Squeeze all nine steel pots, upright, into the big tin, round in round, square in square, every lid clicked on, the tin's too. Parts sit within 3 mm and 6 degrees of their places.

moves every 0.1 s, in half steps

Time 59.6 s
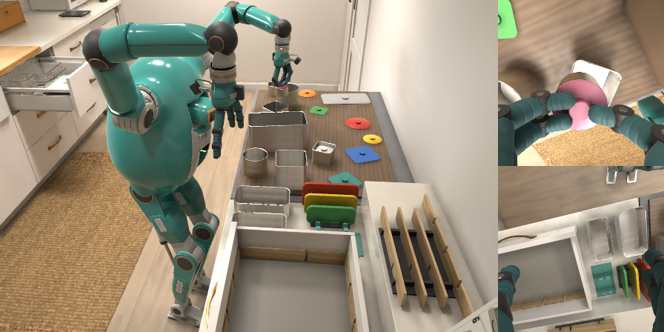C533 R483623471501600500527500596126t500425646i512574647m488574647e412576491 L528671667500600500446500416013t500516630i512487631m488485632e478610720

L498506608502492500500
L496506608500492500500
L496506608500492500500
L498506610502490500500e447524519
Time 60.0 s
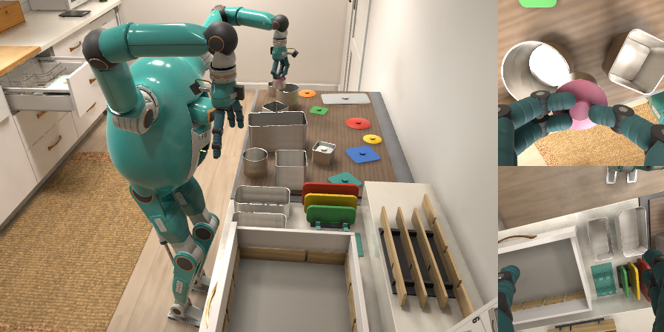C533 R483623471501600500527500596126t500425646i512574647m488574647e412576491 L527673692500600499451500413013t500516630i512487631m488485632e463615727

L498506608502490500500e453524515
L496506608502492500500e457520512
L496508608502492500500
L496514600502492500500
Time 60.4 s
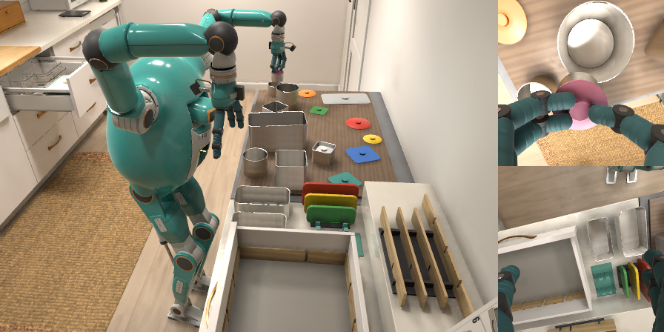C533 R483623471501600500527500596126t500425646i512574647m488574647e412576491 L526674715500600499457500410013t500516630i512487631m488485632e453620730

L497520592502492500500
L497530582502494500500
L498538574500494500500e494508502
L498536560
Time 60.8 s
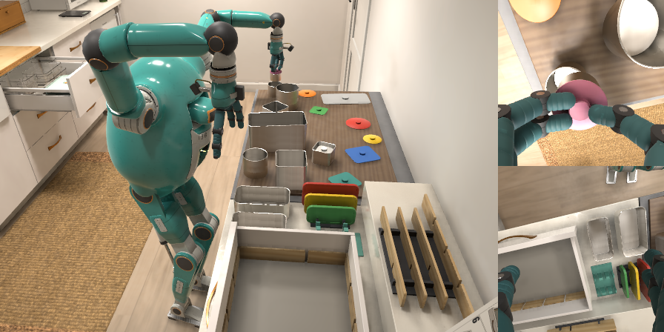C533 R483623471501600500527500596126t500425646i512574647m488574647e412576491 L525682733500600499461499408013t500516630i512487631m488485632e451620730

L497526544502496500500
L499514522
L500504506
hold
hold
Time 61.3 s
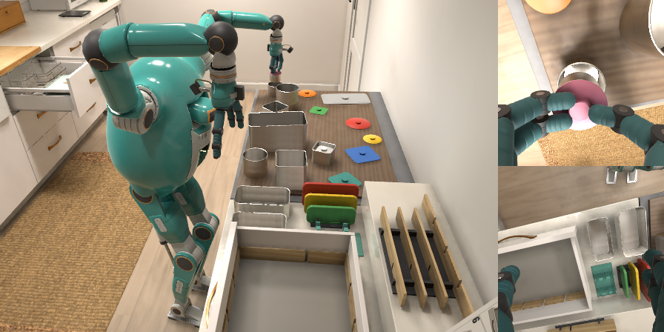C533 R483623471501600500527500596126t500425646i512574647m488574647e412576491 L525684737500600500463500407013t500516630i512487631m488485632e451620730

L500502498498500500500
L500508496
L500516496
L498524498
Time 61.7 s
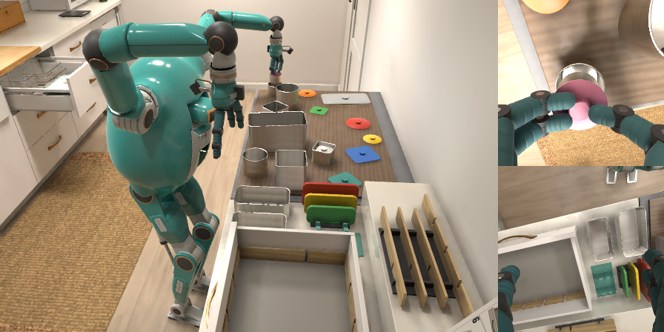C533 R483623471500600500527500596126t500425646i512574647m488574647e412576491 L525686737500600499463499407013t500516630i512487631m488485632e451620730

L498532500
L500540500
L500544500
L500542500
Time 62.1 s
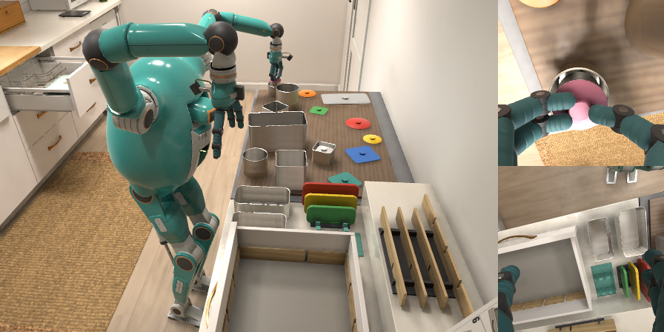C533 R483623471500600500527500596126t500425646i512574647m488574647e412576491 L525695737500600499463499407013t500516630i512487631m488485632e453620730

L500530500e506506500
L500518500
L500510500
L500508500
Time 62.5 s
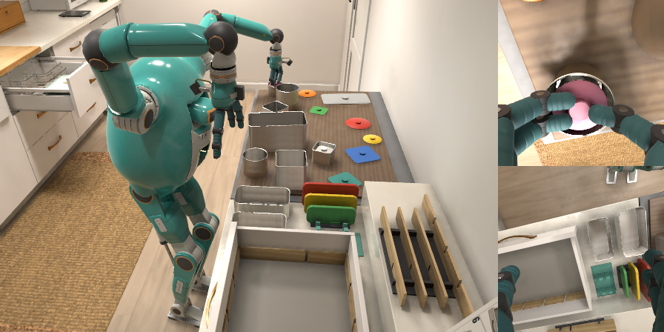C533 R483623471500600500527500596126t500425646i512574647m488574647e412576491 L525700737500600499463499407013t500516630i512487631m488485632e454621730

hold
hold
Lt500489493i500508496
hold
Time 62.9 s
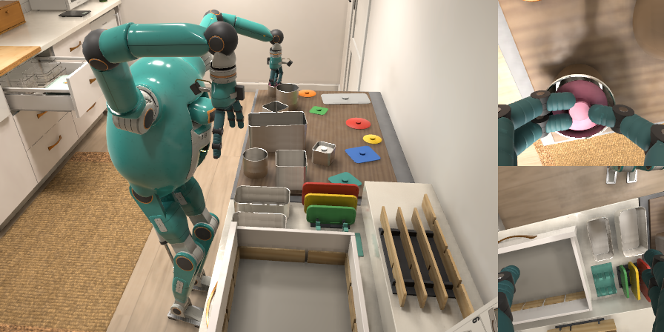C533 R483623471500600500527500596126t500425646i512574647m488574647e412576491 L525700737500600499463499407013t500515630i512487631m488485632e454621730

hold
L500500500
Lt500492495i500507497m500508497
Lt500497498i500502499m500503499
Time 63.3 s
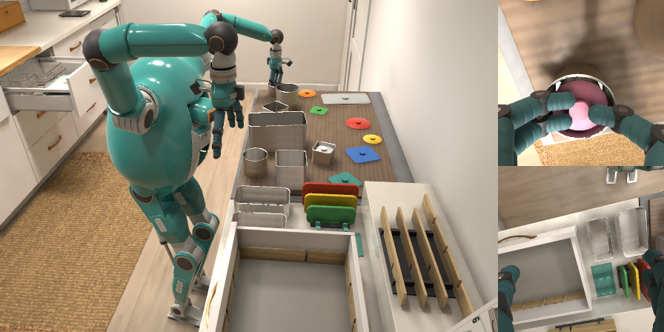C533 R483623471500600500527500596126t500425646i512574647m488574647e412576491 L525700737500600499463499407013t500515629i512487632m488484632e454621730

Lt500501500i500499500m500499500
Lt500503500i500498500m500498500
Li500497499m500497499
Lt500502500m500498499
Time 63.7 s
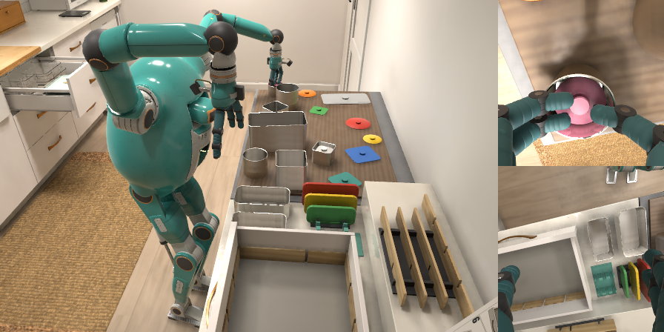C533 R483623471500600500527500596126t500425646i512574647m488574647e412576491 L525700737500600499463499407017t500518629i512485631m488483632e454621730

Lt500503500i500496499m500498499
L500496500
L500492500t500503500i500496500m500497499
L500486500t500503500i500497500
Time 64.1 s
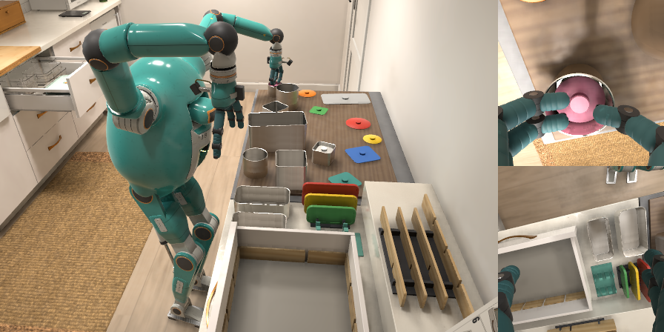C533 R483623471500600500527500596126t500425646i512574647m488574647e412576491 L525699737500600499463499407023t500520629i512481631m488481631e454621730

L500482500m500498500
L500482500
L500484500
hold
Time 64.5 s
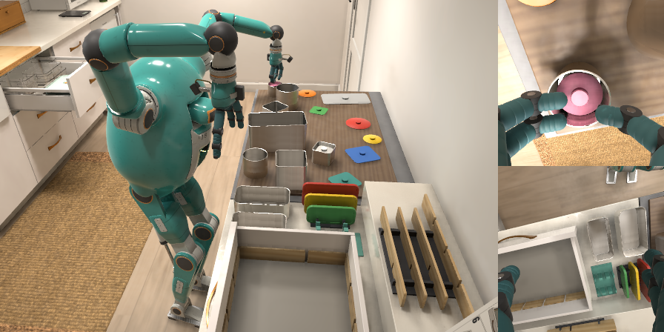C533 R483623471500600500527500596126t500425646i512574647m488574647e412576491 L525695737500600499463499407026t500522629i512479631m488479631e453620730

L500498500
hold
hold
L511488489
L523476475498502500500
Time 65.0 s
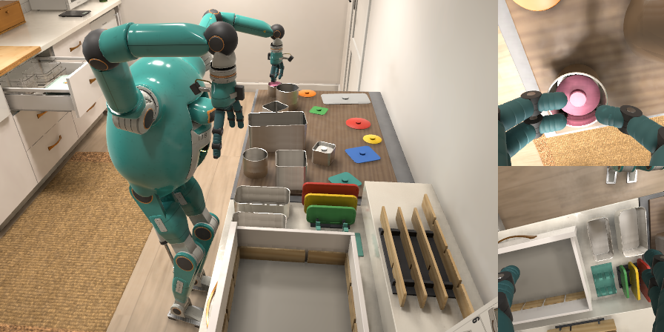C533 R483623471500600500527500596126t500425646i512574647m488574647e412576491 L528693734500600499462499407026t500522629i512479631m488479631e454620730

L538466462
L551462451500502500500
L560470439502504500500
L566482434
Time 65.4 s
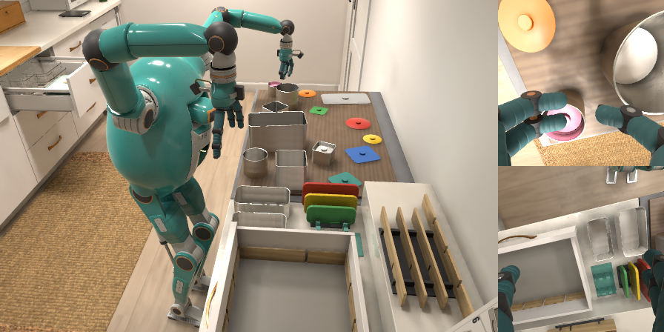C533 R483623471500600500527500596126t500425646i512574647m488574647e412576491 L538687723500600499460499408026t500522629i512479631m488479631e463617728

L568492432500504500500
L568498430
L568504430500504500500e576480460
L568508432e577480454
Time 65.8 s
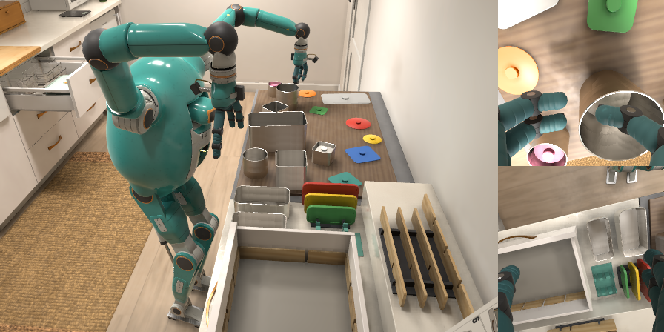C533 R483623471501600500527500596126t500425646i512574647m488574647e412576491 L553686708499600499458499409026t500522629i512479631m488479631e479613721

L568520434500504498500e575486450
L564536436
L562538440502504498500
L557538443
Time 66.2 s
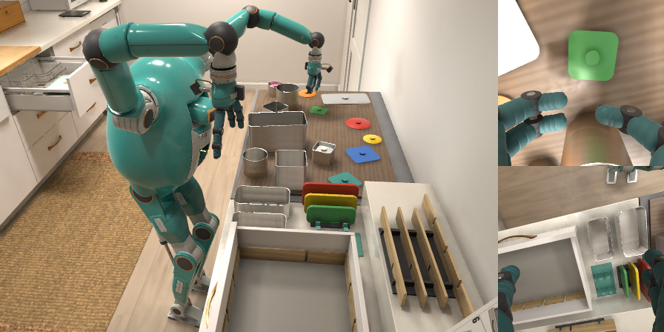C533 R483623471500600500527500596126t500425646i512574647m488574647e412575491 L568694694500600500455500411026t500522629i512479631m488479631e496612709

L545534453500502500500
L532524466
L517512483
hold
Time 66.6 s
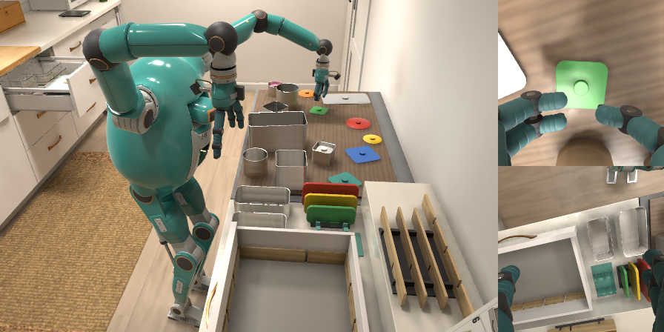C533 R483623471500600500527500596126t500425646i512574647m488574647e412575491 L574698687499600500455500411026t500522629i512479631m488479631e505615701

hold
hold
L500520502
L500540502
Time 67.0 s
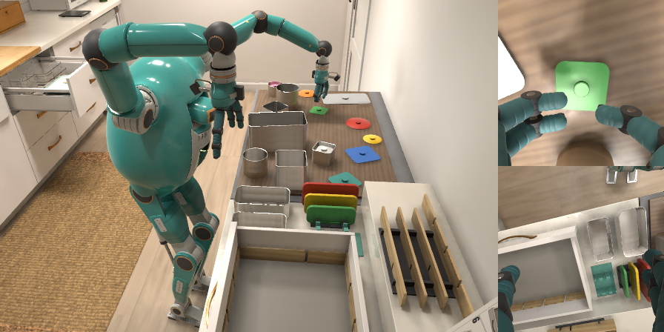C533 R483623471500600500527500596126t500425646i512574647m488574647e412575491 L573701688500600500455500411026t500522629i512479631m488479631e505616702

L500550502
L502550500
L500542500
L500528500
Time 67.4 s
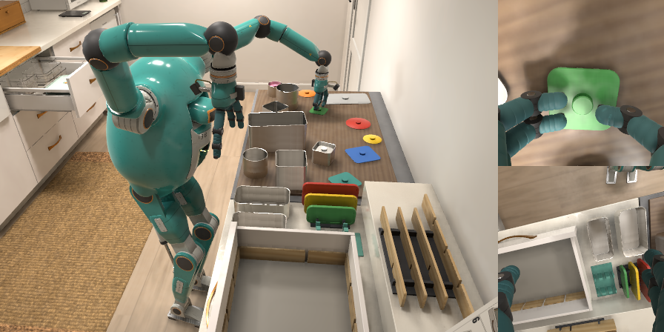C533 R483623471500600500527500596126t500425646i512574647m488574647e412575491 L574711688500600500455500411026t500522629i512479631m488479631e507621700

L500512500
hold
hold
L498502500
L500504500t500495500i500504500m500504500
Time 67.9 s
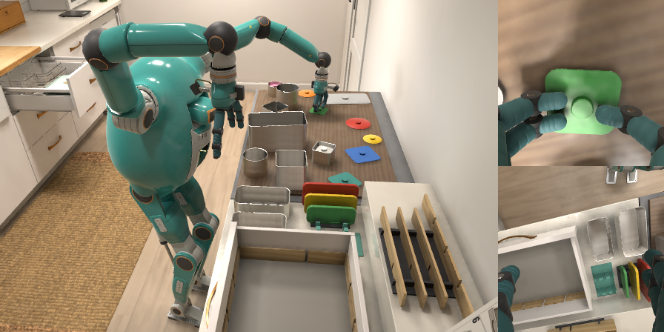C533 R483623471500600500527500596126t500425646i512574647m488574647e412575491 L574712688500600500455500411026t500522629i512479631m488479631e507621700

L500504500500502500500t500494500i500505500m500505500
Li500505500m500505500
Lt500496500i500505500m500505500
Li500505500m500505500
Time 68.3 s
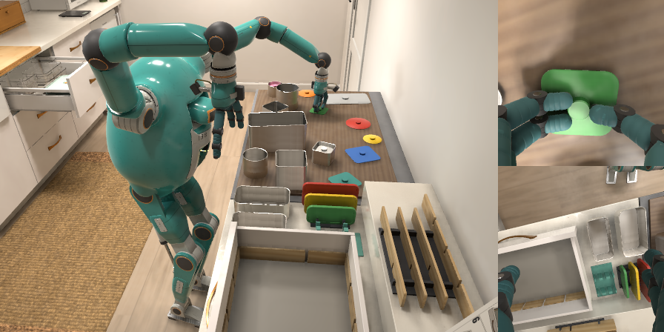C533 R483623471500600500527500596126t500425646i512574647m488574647e412575491 L574712688500600500454500411015t500516629i512484631m488485631e507622700

Lt500503500i500501500m500505500
Lt500500499i500502499m500502499
Lt500495497i500505497m500504497
Lt500491495i500507496m500505496
Lt500493496i500505497m500504497
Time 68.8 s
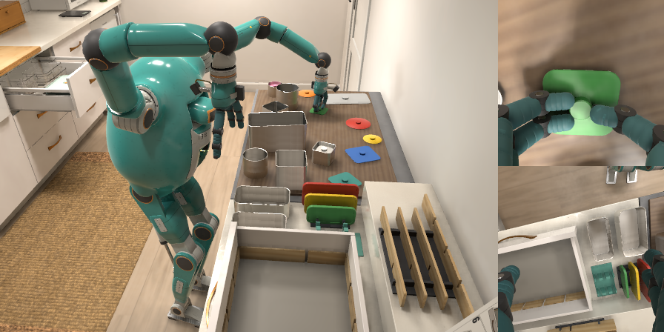C533 R483623471500600500527500596126t500425646i512574647m488574647e412575491 L574712688500600500454500411014t500517629i512486630m488487631e507622700

Lt500493496i500506497m500505497
hold
Lt500492497i500508497m500507497
hold
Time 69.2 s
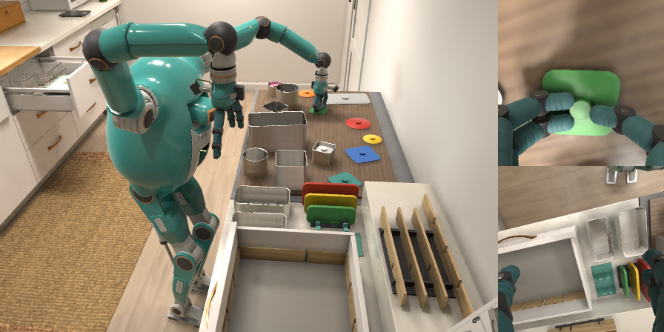C533 R483623471500600500527500596126t500425646i512574647m488574647e412575491 L574712688500600500454500411014t500517629i512486631m488486631e507622700

hold
L500482496
L499464490e494476500
L498458474
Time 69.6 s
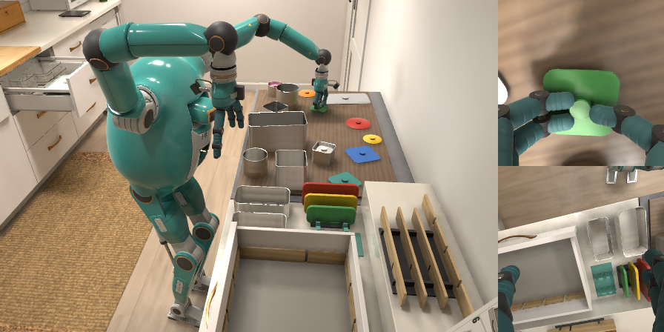C533 R483623471500600500527500596126t500425646i512574647m488574647e412576491 L573707686500600500454500411013t500516629i512486631m488486631e507619700

L495466454
L492474429
L489480409
L490482397
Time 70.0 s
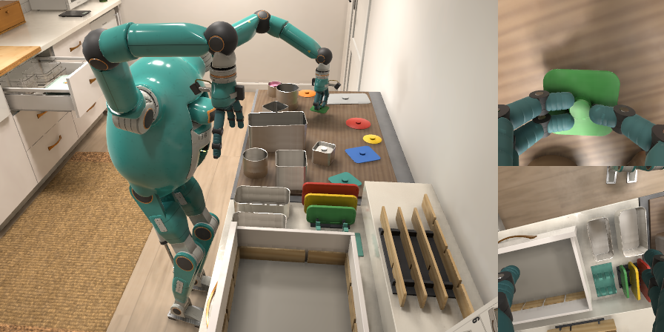C533 R483623471500600500527500596126t500425646i512574647m488574647e412576491 L571702669500600500454500411013t500516629i512486631m488486631e508615697

L490480393e518480461
L488480395498500500500e521478455
L488480395
L488482395
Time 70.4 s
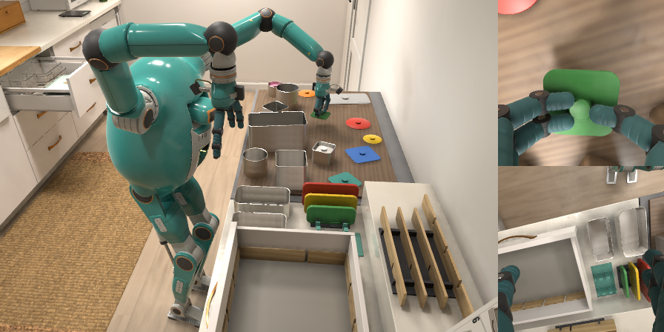C533 R483623471500600500527500596126t500425646i512574647m488574647e412575491 L569697646500600500454500411013t500516629i512486631m488486631e512610688

L488482395
L488482397500502500500
L488480397e520488435
L488480395e516484429
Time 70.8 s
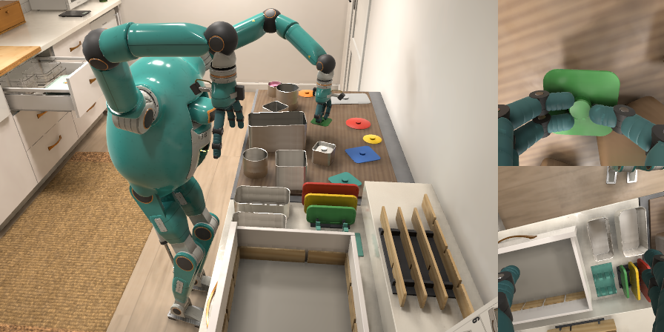C533 R483623471500600500527500596126t500425646i512574647m488574647e412575491 L566693623500600500453500412013t500516629i512486631m488486631e517608675

L488482395i500508495m500507496
L490482397
L490480397
L488480397498502500500
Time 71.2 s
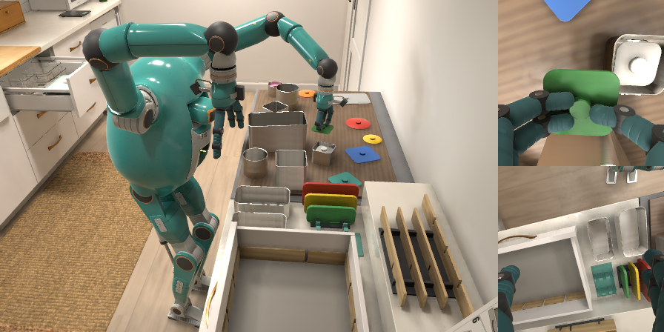C533 R483623471500600500527500596126t500425646i512574647m488574647e412575491 L563689600500600500453500412013t500516629i512486631m488486631e520607658

L490482403
L491486421e500500434
L493490442
L498494470
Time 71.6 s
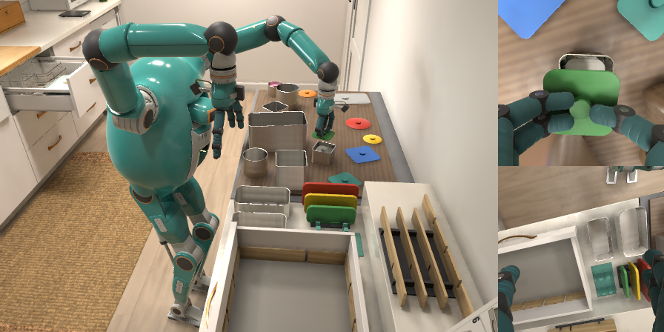C533 R483623471500600500527500596126t500425646i512574647m488574647e412576491 L561686584500600500453500412013t500516629i512486631m488486631e520607644

L498498492
hold
hold
L504516498t500492496i500509494m500508495
